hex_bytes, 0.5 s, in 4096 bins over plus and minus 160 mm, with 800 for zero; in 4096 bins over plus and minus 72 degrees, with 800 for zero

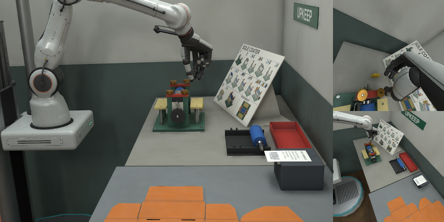R 97 362 1741, 0 100 -1, 58 1 81, 34, tips 11 39 176, 34 94 178, 9 94 178, -14 57 94, -30 56 84. Base. Camera 532, -1 28 96, 100 5 0

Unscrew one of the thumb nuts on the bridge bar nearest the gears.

8456567F5800800800C088457E57FC8008008008008008008008008008008008007FD804801
